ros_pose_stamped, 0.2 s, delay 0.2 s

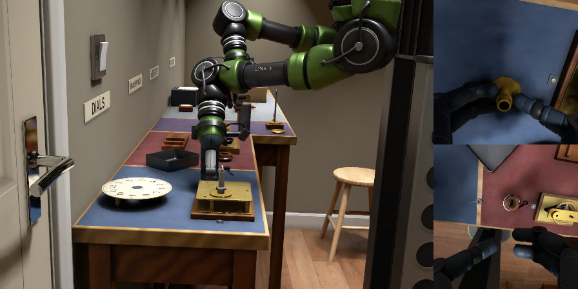R 321 -114 142, -4 -4 -100, 17 -98 3, 17, tips 0 -17 130, 12 16 131, -12 16 131. L 389 111 9, 0 0 -100, 0 100 0, 19, tips 0 18 130, 12 -18 131, -12 -18 130. Base. Camera 417 1187 349, -4 -97 -23, -100 3 3
right_pose: {position: {x: 0.3208, y: -0.1135, z: 0.1421}, orientation: {x: 0.996, y: 0.087, z: -0.023, w: 0.017}}
right_gripper: {position: 0.0166}
right_thumb: {thumb_x: 0.0000, thumb_y: -0.0174, thumb_z: 0.1299}
right_index: {index_x: 0.0115, index_y: 0.0164, index_z: 0.1306}
right_middle: {middle_x: -0.0115, middle_y: 0.0162, middle_z: 0.1309}
left_pose: {position: {x: 0.3890, y: 0.1108, z: 0.0094}, orientation: {x: 0.002, y: 1.000, z: 0.001, w: 0.000}}
left_gripper: {position: 0.0191}
left_thumb: {thumb_x: 0.0000, thumb_y: 0.0185, thumb_z: 0.1297}
left_index: {index_x: 0.0115, index_y: -0.0177, index_z: 0.1307}
left_middle: {middle_x: -0.0115, middle_y: -0.0178, middle_z: 0.1305}
base: {forward: 0.0000, left: 0.0000, turn_left: 0.000}

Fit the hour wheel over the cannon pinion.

right_pose: {position: {x: 0.3206, y: -0.1135, z: 0.1421}, orientation: {x: 0.996, y: 0.087, z: -0.023, w: 0.017}}
right_thumb: {thumb_x: 0.0000, thumb_y: -0.0166, thumb_z: 0.1296}
right_index: {index_x: 0.0115, index_y: 0.0160, index_z: 0.1307}
right_middle: {middle_x: -0.0115, middle_y: 0.0159, middle_z: 0.1303}
left_pose: {position: {x: 0.3887, y: 0.1109, z: 0.0092}, orientation: {x: 0.002, y: 1.000, z: 0.000, w: 0.000}}
left_gripper: {position: 0.0089}
left_thumb: {thumb_x: 0.0000, thumb_y: 0.0152, thumb_z: 0.1288}
left_index: {index_x: 0.0115, index_y: -0.0125, index_z: 0.1307}
left_middle: {middle_x: -0.0115, middle_y: -0.0126, middle_z: 0.1306}
base: {forward: 0.0000, left: 0.0001, turn_left: 0.000}
